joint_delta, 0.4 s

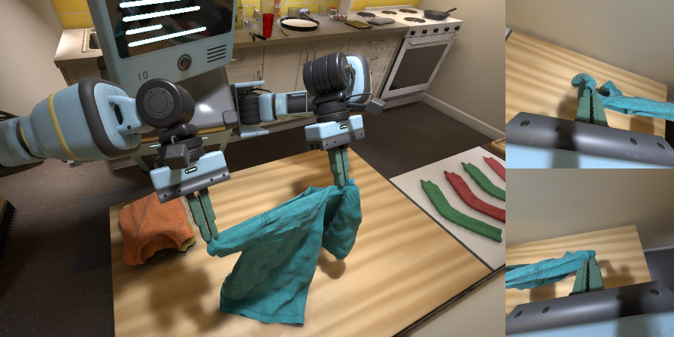R joints 154 12 -83 86 -97 87 -115, 585 18 291, 60 12 -79, 18 -98 -1, 3. L joints 151 56 -76 109 85 -101 63, 540 301 289, 57 6 -82, 19 -98 6, 3. Torso joints 272. Base. Camera 823 2 648, -69 25 -68, 31 95 4

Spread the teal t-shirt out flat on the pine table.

R495503497490490488482497 L498487514469547487560497 B500500500
